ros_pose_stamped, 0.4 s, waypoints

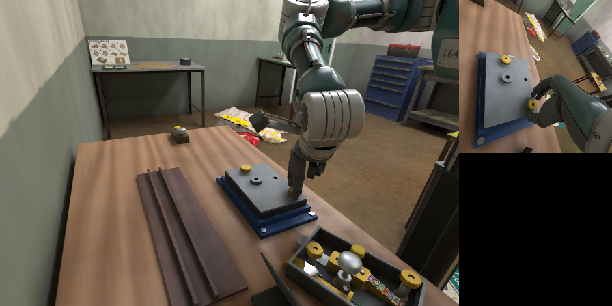R 440 41 63, 0 0 -100, -38 -93 0, 31, tips 14 23 124, 24 69 125, 6 70 125, -10 40 66, -21 39 59. Base. Camera 667 450 361, -17 -88 -45, -98 17 4
pose: {position: {x: 0.4397, y: 0.0413, z: 0.0634}, orientation: {x: 0.982, y: -0.191, z: -0.001, w: 0.001}}
gripper: {position: 0.0312}
thumb: {thumb_x: 0.0144, thumb_y: 0.0234, thumb_z: 0.1243}
index: {index_x: 0.0236, index_y: 0.0693, index_z: 0.1250}
middle: {middle_x: 0.0065, middle_y: 0.0698, middle_z: 0.1252}
ring: {ring_x: -0.0100, ring_y: 0.0402, ring_z: 0.0661}
little: {little_x: -0.0212, little_y: 0.0393, little_z: 0.0592}
base: {forward: 0.0000, left: 0.0000, turn_left: 0.000}

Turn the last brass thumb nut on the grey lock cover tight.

pose: {position: {x: 0.4394, y: 0.0416, z: 0.0613}, orientation: {x: 0.982, y: -0.189, z: 0.000, w: -0.001}}
gripper: {position: 0.0221}
thumb: {thumb_x: 0.0154, thumb_y: 0.0279, thumb_z: 0.1243}
index: {index_x: 0.0236, index_y: 0.0653, index_z: 0.1250}
middle: {middle_x: 0.0065, middle_y: 0.0648, middle_z: 0.1252}
ring: {ring_x: -0.0101, ring_y: 0.0400, ring_z: 0.0658}
little: {little_x: -0.0210, little_y: 0.0390, little_z: 0.0592}
